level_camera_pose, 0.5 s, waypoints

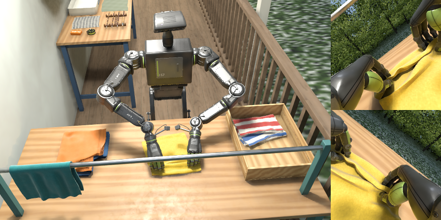R -62 1295 1011, 15 98 -13, 23 -16 -96, 19, tips 15 28 124, 21 61 126, 4 63 125, -12 58 122, -28 59 109. L 94 1291 1021, -10 87 -48, 9 48 87, 4, tips 18 -35 125, 21 -54 126, 4 -53 126, -13 -47 122, -28 -49 109. Base. Camera 2119, -2 66 75, 100 3 0
R485824503515598487523484404019t500500500i500500500m500500500r500500500l500500500 L523823505490587452509548587004t500500500i500500500m500500500r500500500l500500500 B500500500

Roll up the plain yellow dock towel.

R485822503514599501525497403034t500494501i500510500m500509500r500512500l500511501 L523823505490587452509549587000t500480493i499513495m501507496
